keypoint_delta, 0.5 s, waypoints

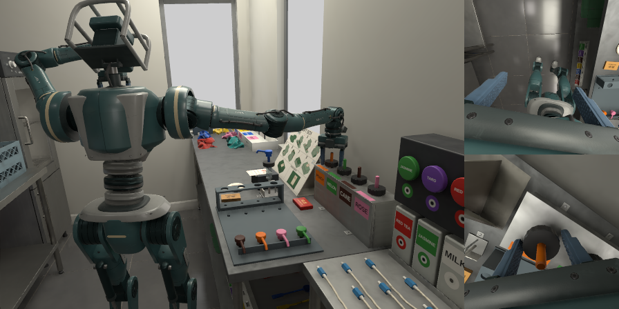R 402 413 1217, 0 100 0, 83 0 -56, 64. L -513 108 1335, 0 100 0, 100 0 -8, 110. Base. Camera 595, -1 28 96, 100 5 0

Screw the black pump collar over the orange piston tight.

R500500501485500469511501531 L500500500 B500500500
